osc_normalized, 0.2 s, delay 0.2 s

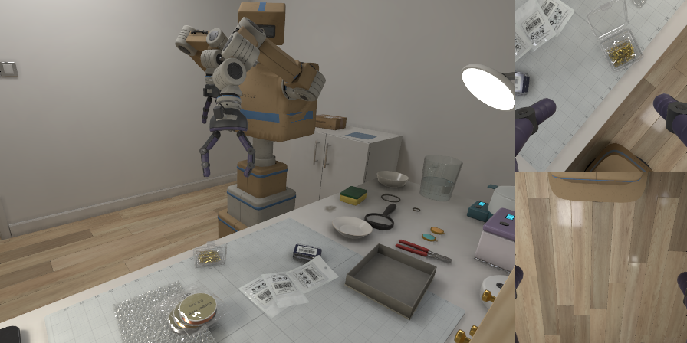R 283 24 230, 0 0 -100, 0 100 0, 126, tips 0 -74 146, 0 74 147. L 514 459 198, 23 30 -93, 66 -75 -8, 82, tips 0 53 147, 0 -47 148. Camera 891 1013 428, -61 -72 -32, -77 64 3

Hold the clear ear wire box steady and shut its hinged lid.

[0.000, 0.000, 0.000, 0.000, 0.000, 0.000, -1.00, 0.000, 0.000, 0.000, 0.000, 0.000, 0.000, 0.130, 0.056, -0.225, 0.049, -0.085, 0.151, -0.58, 0.000, 0.000, 0.000, 0.000, 0.000, 0.000]
